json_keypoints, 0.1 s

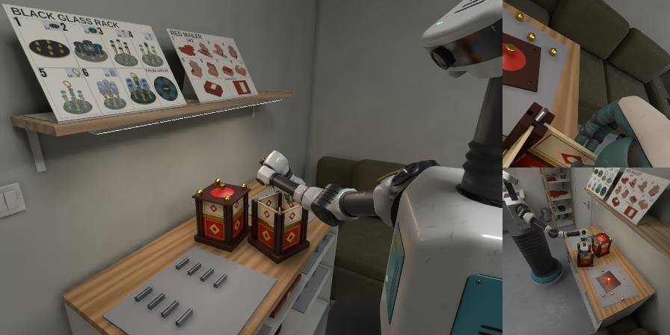R 369 -726 201, -2 -3 -100, -52 -85 4, 15, tips 15 32 125, 23 61 126, 6 62 125, -10 41 64, -21 39 57. Base. Camera 138 354 724, 34 -88 -33, -93 -36 0
{"arm": {"points": [371.6, -722.5, 320.5, 378.1, -711.2, 199.9, 359.9, -740.9, 201.2], "thumb": [14.6, 31.7, 124.7], "index": [23.4, 61.5, 125.6], "middle": [6.0, 61.5, 125.3], "ring": [-9.9, 41.2, 63.6], "little": [-21.2, 38.6, 57.3]}, "base": [0.0, 0.0, 0.000]}

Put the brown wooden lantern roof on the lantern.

{"arm": {"points": [371.0, -722.4, 332.2, 377.3, -711.5, 211.7, 359.5, -740.5, 212.9], "thumb": [14.6, 32.7, 124.7], "middle": [6.0, 61.4, 125.3], "ring": [-9.9, 41.2, 65.6], "little": [-20.6, 38.7, 58.7]}, "base": [0.0, 0.2, 0.000]}
